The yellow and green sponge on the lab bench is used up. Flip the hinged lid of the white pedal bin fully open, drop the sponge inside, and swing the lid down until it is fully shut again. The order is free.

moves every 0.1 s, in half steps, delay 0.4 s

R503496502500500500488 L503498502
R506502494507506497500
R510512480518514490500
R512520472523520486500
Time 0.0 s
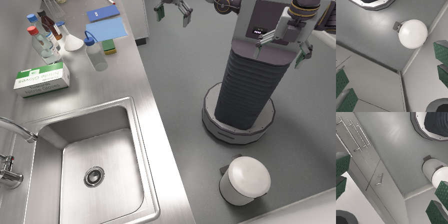C555 R501607441500600500588500453112e502575538 L585606370501600499588499453112e683567378

R511522470525522485500 L504498498
R509520477524524484500
R506522483518528485500
R500524488514530488500 L502496504
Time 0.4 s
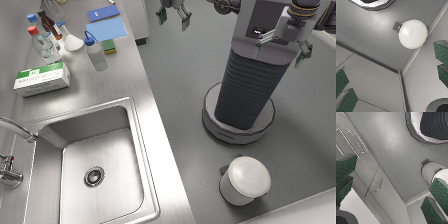C555 R502609438506599508585500447100e503571534 L585606371501600499588499453112e683567378

R499524490513530489500
R498522492513532489500
R494522494512534491500
R490524497513534494500
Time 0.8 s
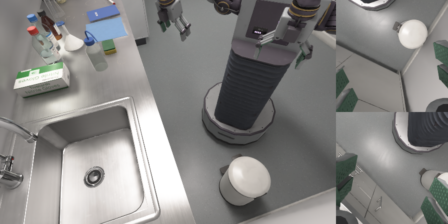C555 R503615433520595522573500431100e504565521 L585606370501600499588499453112e683567378

R487522499514534497500
R486522501514534497500
R483522501513534498500
R480520506513534498500
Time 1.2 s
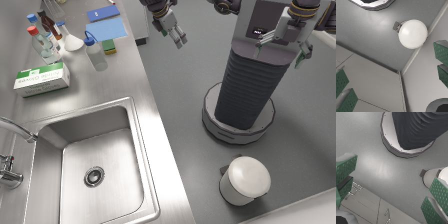C555 R501620431533591525554504416100e503565516 L585606370501600499588499453112e683567378

R473518510512534503500
R472516511511532505500
R472514511511532505500
R468514514513534506500e502496492
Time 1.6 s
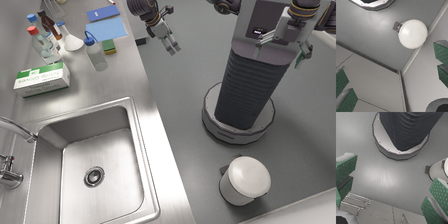C555 R497626431542587525530512405100e502566513 L585606370501600499588499453112e683567378

R464512518514534508500
R460510520513534510500
R459510522512532512500
R457508525512532512500
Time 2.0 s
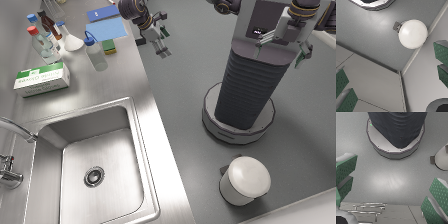C555 R490630433546586521504522402100e501568513 L585606370501600499588499453112e683567378

R454506526509532512500
R451504531508532514500
R448502536508532514500e504496512
R441500539505534515500e506496513
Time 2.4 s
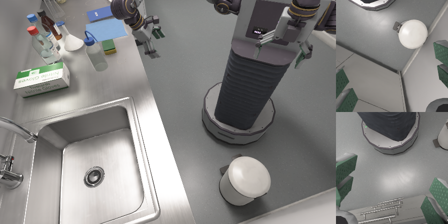C555 R480634437545587518478531407100e502567515 L585606370501600499588499453112e683567378

R440498541502534515500e504498516
R438496544500532516500
R429494551498532515500
R423494554497532517500
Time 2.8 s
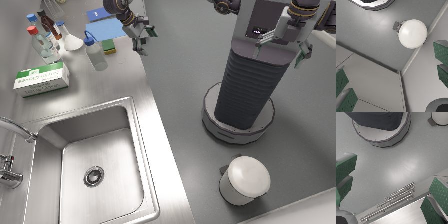C555 R468635444541591512452532419100e502567518 L585606370501600499588499453112e683567378

R421492553496530519500
R417486553495530520500e503502518
R415484551492530521500e503502514
R413484548494528525500
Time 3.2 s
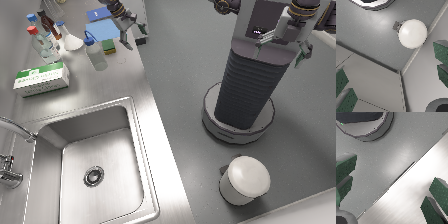C555 R452635455532595502429525434100e503567525 L585606370501600499588499453112e683567378

R407484542497524528500
R401480536499522529500
R400480531499520529500
R428484519499514525500
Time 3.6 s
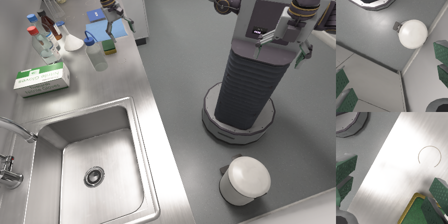C555 R433633466517598491413511452100e504568531 L585606370501600499588499453112e683567378

R470490507
hold
R504494500
hold
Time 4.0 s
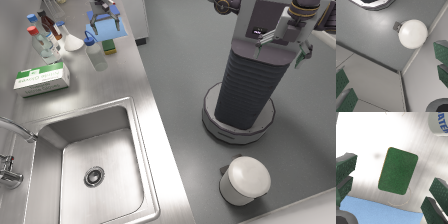C555 R411630474495599488406491467100e503570531 L585606370501600499588499453112e683567378

hold
R504496500
R507494500
hold
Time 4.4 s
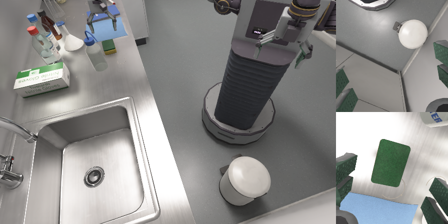C555 R409629474491599488406488468100e503570530 L585606370501600499588499453112e683567378

hold
hold
R501534498500500500494
R499570497500498500500e484518495
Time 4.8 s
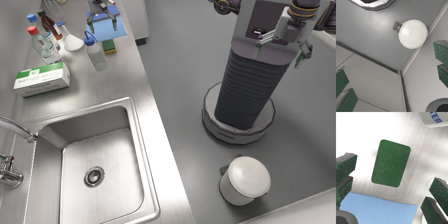C555 R410629474491599488406488468100e503570530 L585606370501600499588499453112e683567378

R498586496
R496580495
R499564495
R500538496
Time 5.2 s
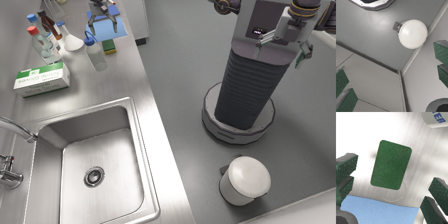C555 R410634474492599488406488467094e502570531 L585606370501600499588499453112e683567378

R503516499
hold
hold
R504494500500500500460
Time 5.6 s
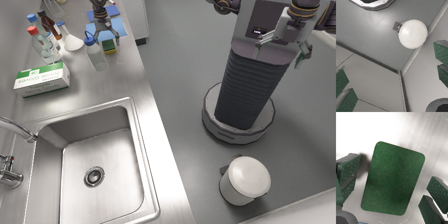C555 R408651472492599488406488467094e499575530 L585606370501600499588499453112e683567377

R504496500500500500460
R502496501500500500460
R502496501500500500469
hold
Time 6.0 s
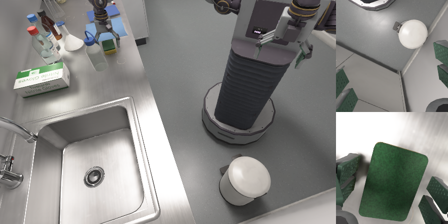C555 R408652472492599488406488467094e498576530 L585606370501600499588499453112e683567377

hold
R503494502
R505470503500500500495
R505440503
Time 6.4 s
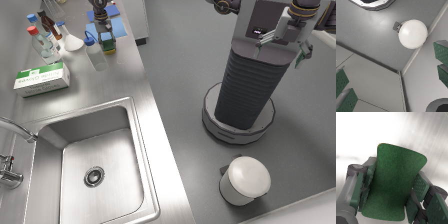C555 R408652472492599488406488467049e498576530 L585606370501600499588499453112e683567377

R507412504
R508404507
R507438504
R503478502500500500496
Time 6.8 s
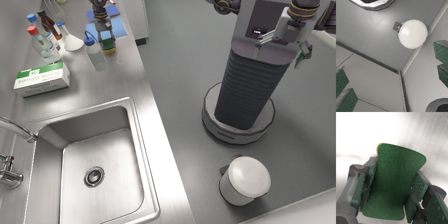C555 R408648472492599488406488467047e499576530 L585606370501600499588499453112e683567377

R502500501500500500508
R502500501500500500490
R503496502500500500497
hold
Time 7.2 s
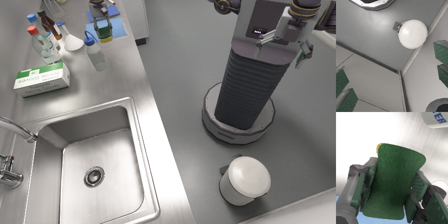C555 R409633473491599488406488467046e501571530 L585606370501600499588499453112e683567377

hold
hold
hold
R548504490496496495500e518480509 L503540490491490506460
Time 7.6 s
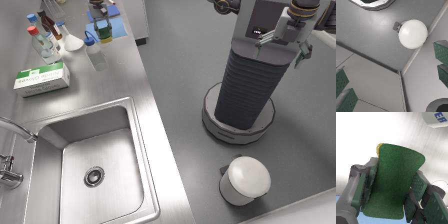C555 R409634473492599488406488467047e501571530 L585606370501600499588499453112e683567377

R594512480492492490500e534470530 L505584480486480512460
R612508477491492488500 L510600476483476516460
R611510476490492485500 L509598477482476517460
R608518472486488480500 L505600480483476516472e523520488
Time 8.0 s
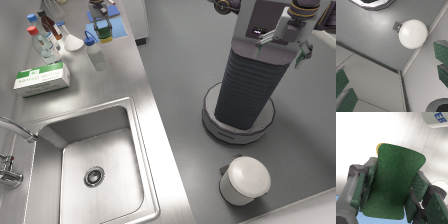C555 R410634473492599488406488467047e501571530 L585607370500600498589499454112e683567377

R603522469482486475500 L502598480485476517500e515516490
R602524466479486473500 L501598482485476517500
R604524467478486475500 L503600483487476518500
R607526466480488476500e499528532 L505602484487474518500
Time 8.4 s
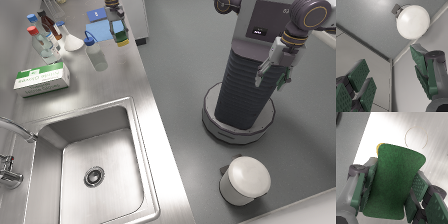C555 R433638467503598480408495461047e509566539 L586630365490598485596505471057e691572374

R605526465480488476500e499526525 L504600486489474519500
R601530468478488478500e493532524 L502598489491474518500
R600534467478490478500e491536523 L501596491491472518500
R598534466478492478500e489536519 L501592494492472516500
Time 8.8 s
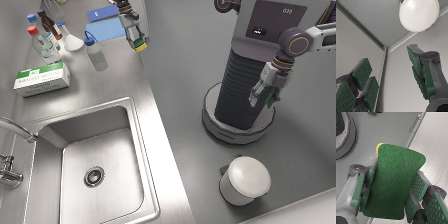C555 R455644460523591467413504452047e511571549 L586652361482594472598515488055e694577372

R598538466478492478500e485540514 L501592494494474517500
R591542462478492478500 L500588496494472517500
R588552460478494478500 L503590499495470516500
R580556457478496475500 L502584501495470516500
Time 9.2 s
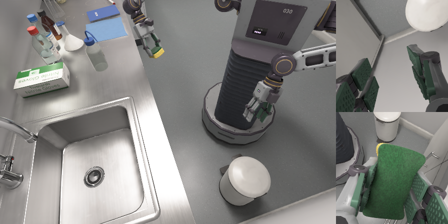C555 R477652452540580455418510444047e511576555 L586674358477589462596528507055e691582369

R576558455478498475500 L501582503495470516500
R573562453478498478500e460566478 L502580504493468515500
R567562452478500478500 L501576505493468515500
R559564449478500478500 L502572508495468516500e455564496
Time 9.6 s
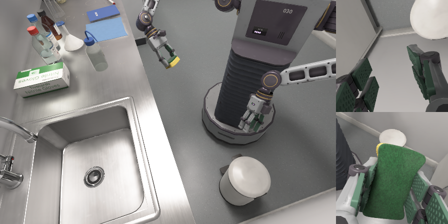C555 R496663443555564446423514438047e507586558 L585695357475585453588540526055e684592365

R549562446480498479500 L504568509495466516500
R545562445482498480500 L503566511494466513500
R540560442484500481500 L502562513494468513500
R536560437484500483500 L503560514494468513500
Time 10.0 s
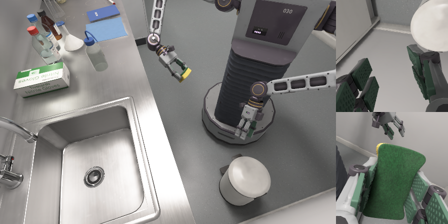C555 R511677432566543438427518434047e498601553 L585713358479580444574551544055e675607362

R533560434485502486500 L505558515494466513500
R532560428487508490500 L507556516494466513500
R530560423490512494500 L506554518494468510500
R530558420493514496500 L506554518494468510500
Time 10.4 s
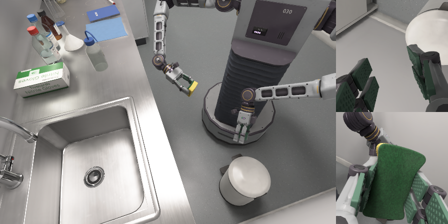C555 R520692419572523435431520430047e491624544 L585728360486576436556559558055e667621362

R528558419495514497500 L506552518495466511500
R529556417496516500500 L506550518494466513500
R530554415499518502500 L506550520494468513500
R530552415504520505500 L505548522495468511500
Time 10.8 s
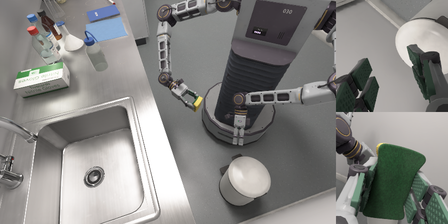C555 R527706402570511429429519432047e492648532 L586741363497572430534566567055e659636366

R529550413505520508500 L504546521494468510500
R529548413506520509500e532544435 L504546521491468511500
R531550414509522508500e531538433 L504546524491468511500
R531548414511520509500e536536428 L504546524492468509500
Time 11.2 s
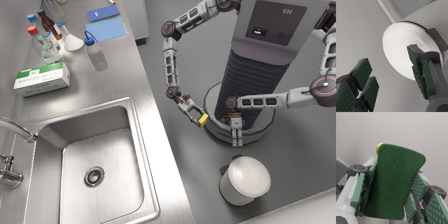C555 R534719383562509422422518440047e498666520 L587753367508569428509571570055e654650372

R530546420511518509500e537532431 L504544524490468508500
R515524448508512507500e524518456 L503524514494480506500
Re508504484 L501506505
L500496500
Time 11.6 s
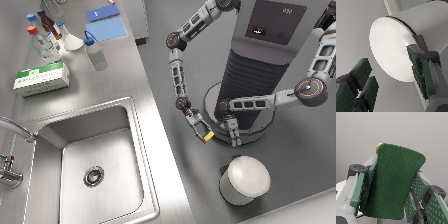C555 R541731364549515414413517453047e505677506 L587764372521566428487575565055e648662381

R499496502
hold
hold
R499496502 L503496499
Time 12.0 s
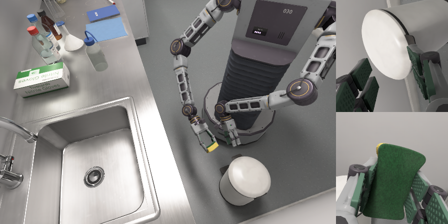C555 R544736355543521412410516459047e511681496 L588769374528564429477577560055e645669388

R497496501 L503494499
hold
hold
hold
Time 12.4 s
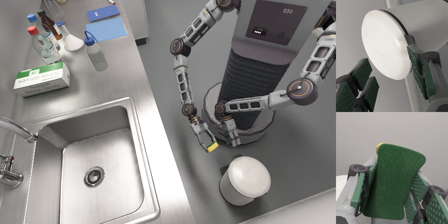C555 R544736355543521412410516459047e510681496 L588769374528564429477577560055e645669388

R502502501 L502502501
R502514501e501518498 L502514501e496516500
R502530501e498536499 L502530501e497534498
R502544501e499548497 L502544501e499548502
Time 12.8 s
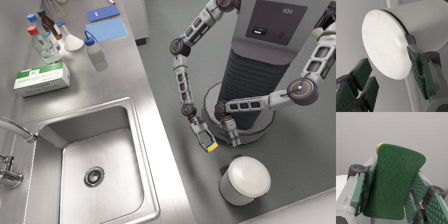C555 R543736355543521412410516459047e510681496 L588768374528564429477577560055e645669387

R500548500e505548496 L500548500e497550505
R502548501e505548496 L502548501e497548505
R503542502e502544497 L502542501e498546503
R502536501e502542497 L503538499e500544500
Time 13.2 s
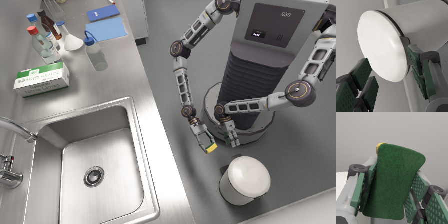C555 R543742355543521412410516460047e510685496 L588774374528564429477577560055e645672388

R502526501e497538498 L503530499e502538497
R503512499e494522499 Le501522494
Re498506496 L502500501
hold
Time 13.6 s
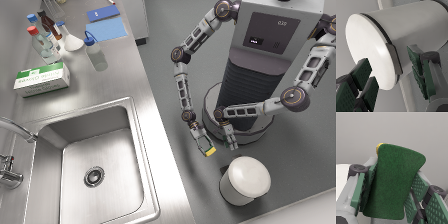C555 R543753355543521412410516460047e511696496 L588785374528564429477577560055e644683388

hold
hold
L511508490489500495500
L520516479476502490500
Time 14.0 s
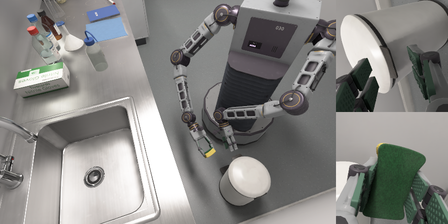C555 R543755355543521412410516460047e510701496 L588788374528564429477577560055e645688387

L523518477471502490500
L522518478471502490500
L522518478471502490500
L521516477473502491500
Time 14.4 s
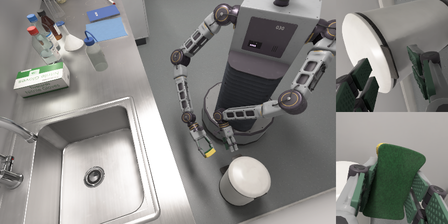C555 R543756355543521412410516460047e510701496 L589789372529559425479581555055e644689389

L520508470484502495500
L516500465
L511492474
L506486490
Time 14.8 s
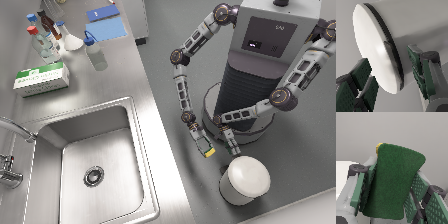C555 R543756355543521412410516460047e510701496 L594794367532539414487592536055e640695398

L502470497503500502500
L502456497510500503500
L503442490513500506500
R502496501 L505428484515498507500
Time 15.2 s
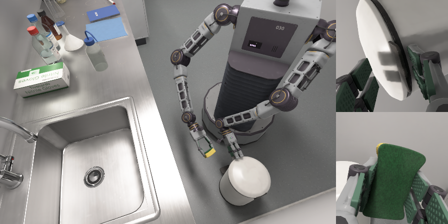C555 R543756355543521412410516460047e510701496 L597794361532534412488594532055e641697399

L508420479517498506500
L510412471521500508500
L513408463523500509500
L515410455524500507500
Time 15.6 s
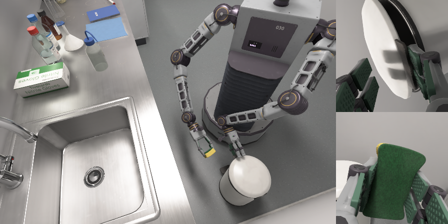C555 R543756355543521412410516459047e510701496 L597784360531542415485591540055e644689388

L518414450524500507500
L521418442525498508500
L524422437523498509500
L525426431521500508500
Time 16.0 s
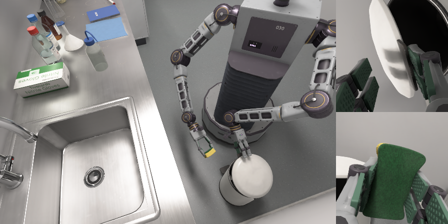C555 R543756355543521412410516459047e510701496 L599765354527558423480582554055e656672372

L526432429516500505500
L529434424508500502500
L532440421
L531450418
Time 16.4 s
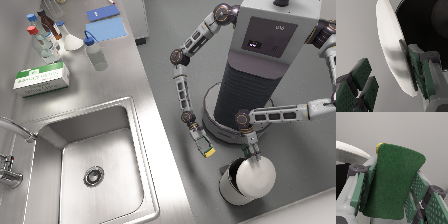C555 R543756355543521412410516459047e510701496 L604748342524572435475569568055e673657363

R515508495502502504500 L532456416
R543534484506504506500 L534464413
R564552476509504508500 L533472410
R570558472511506509500 L533480410
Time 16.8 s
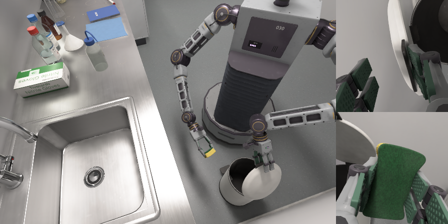C555 R543756355543521412410516460047e510701496 L610735325522577440474564572055e686647361

R572552474513506510500 L533486419
R579544478513506510500 L524492442499500502500
R582536477514504508500 L515496464
R584536476515504507500
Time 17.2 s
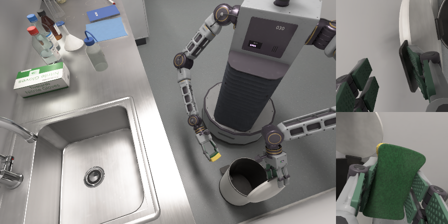C555 R553764351540527412408513463047e515704492 L617729305523577440474564572055e693644361

R584532476514504508500
R587530480514502508500
R589524481516502508500e544492435
R590524482516502508500e548488433
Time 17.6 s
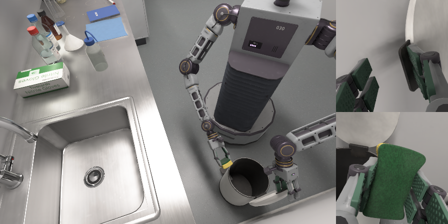C555 R570775345534539414406511467047e524708482 L622728293522577440473564572055e695643361

R591522485515502509500
R589520484515500509500
R573514488513500506500
R534504495
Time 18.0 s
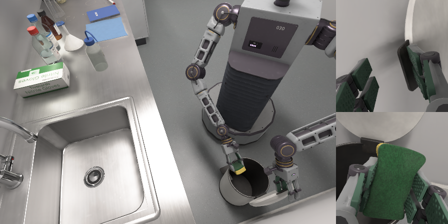C555 R590782340530550419405509470047e533708470 L622728294522577440473564572055e695643361

R506498501502500501500
hold
hold
hold
